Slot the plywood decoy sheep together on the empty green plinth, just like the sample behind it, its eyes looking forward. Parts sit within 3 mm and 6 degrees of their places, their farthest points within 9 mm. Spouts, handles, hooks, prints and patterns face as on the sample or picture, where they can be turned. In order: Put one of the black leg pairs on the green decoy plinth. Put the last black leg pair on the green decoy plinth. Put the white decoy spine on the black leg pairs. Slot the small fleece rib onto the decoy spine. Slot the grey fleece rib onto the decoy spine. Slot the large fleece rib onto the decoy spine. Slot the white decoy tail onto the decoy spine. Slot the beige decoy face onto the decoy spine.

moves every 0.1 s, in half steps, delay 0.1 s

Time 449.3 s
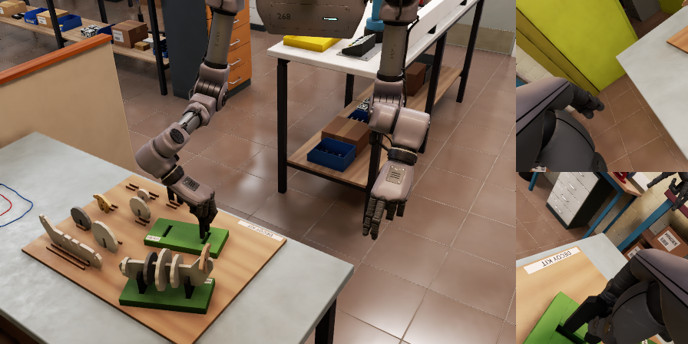C534 R463714521507600493596491472002t515536624i521554626m505554625r488543556l472540551e466659601 L570682478497600496550505586096t515512623i526395624m505394625r489460566l473462560e592661576

hold
hold
R500506500
R501514502
R501514502
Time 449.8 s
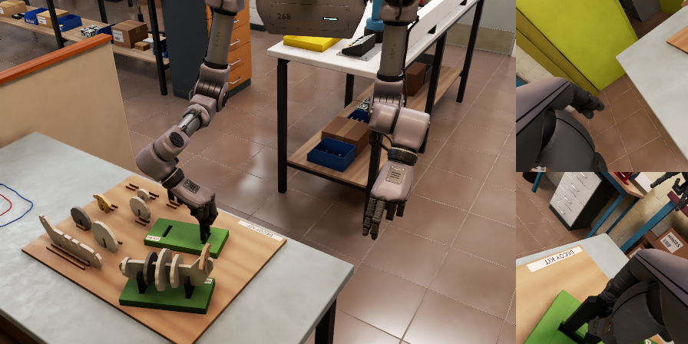C534 R463715521507600493596491473002t515536624i521554626m505554625r488543556l472540551e466659601 L570682478497600496550505586096t515512623i526395624m505394625r489460566l473462560e592661576

R501510502
R501506502
R501504502502500499500
R499508498509500497500
R497512492515500494500
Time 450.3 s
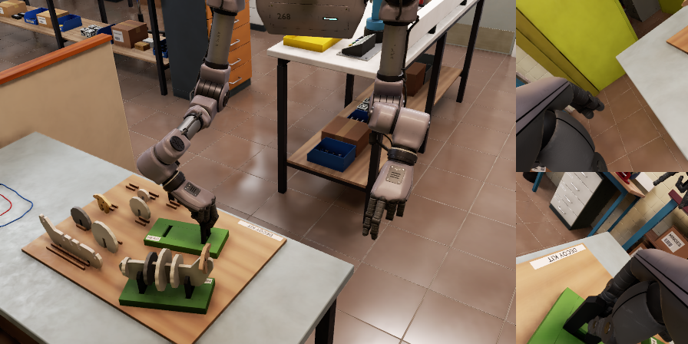C534 R463718522507600494596491473002t515536624i521554626m505554625r488543556l472540551e467659600 L570682478497600496550505586096t515512623i526395624m505394625r489460566l473462560e592661576

R497518491514500497500
R497522492508500499500
R501516497504500499500
R499504498
hold
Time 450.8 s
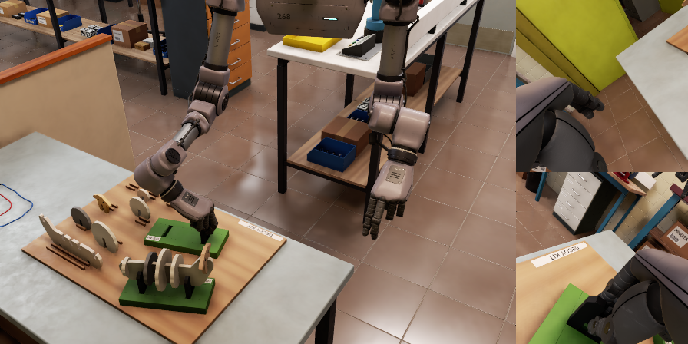C534 R463722520510599503596491472002t515536624i521554626m505554625r488543556l472540551e466658593 L570682478497600496550505586096t515512623i526395624m505394625r489460566l473462560e592661576

hold
R500500500t504520493i499486495m500491496
Rt499500500i500499500m500499500
Rt500499500i500501500m500501500
Ri500501500
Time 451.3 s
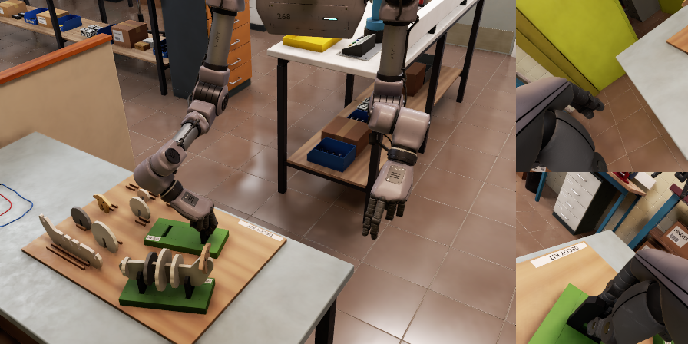C534 R463722520510599503596491472005t515534625i521554627m505554625r488543556l472540551e466658593 L570682478497600496550505586096t515512623i526395624m505394625r489460566l473462560e592661576

R500500500t500501499m500501499
Rt500501499i500503500m500502499
R500494500t500497499i501507499m500505500
R500486500t500494499i501512497m500508500r500498504l500499504
R500464500t500491500i502517498m500510501r500499505
